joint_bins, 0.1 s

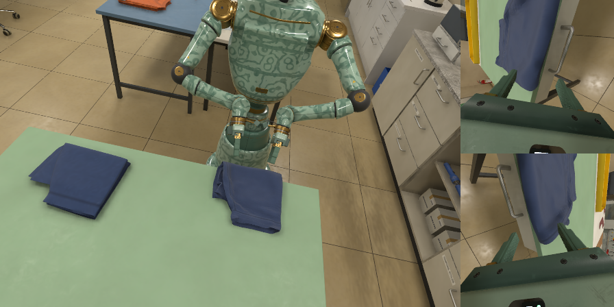R joints 49 29 -86 107 24 -85 20, 477 -65 857, 72 12 -69, 69 1 72, 80. L joints 70 31 -111 110 27 -80 39, 477 93 856, 72 -13 -68, -69 2 -73, 80. Torso joints 374. Base. Camera 1310 -101 1756, -68 1 -74, -14 98 14

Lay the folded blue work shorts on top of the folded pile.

124 129 125 124 110 133 134 185 122 126 126 123 112 125 134 186 128 128 128 128
